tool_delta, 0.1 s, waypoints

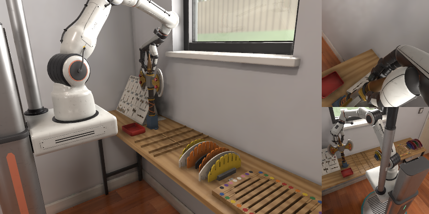R -74 178 1392, 0 100 0, -84 0 54, 24, tips 21 43 177, 34 87 177, 8 89 178, -15 61 79, -31 59 72. Base. Camera 555, -1 29 96, 100 4 0

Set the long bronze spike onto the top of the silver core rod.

R501499500500500522485t503529490i498487496m499484493r500500500l501499501 B500501500
